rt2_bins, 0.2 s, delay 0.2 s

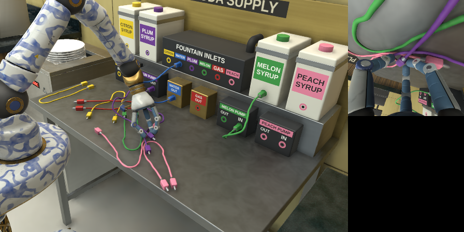R 471 -166 24, -7 -54 -84, 98 -19 4, 21, tips 0 -36 146, 8 5 147, -8 5 147. Base. Camera -226 -868 648, 66 57 -49, 67 -74 4

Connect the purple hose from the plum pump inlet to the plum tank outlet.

0 129 129 127 128 128 128 250 128 131 128 124 126 128 130 126 128 128 128 128
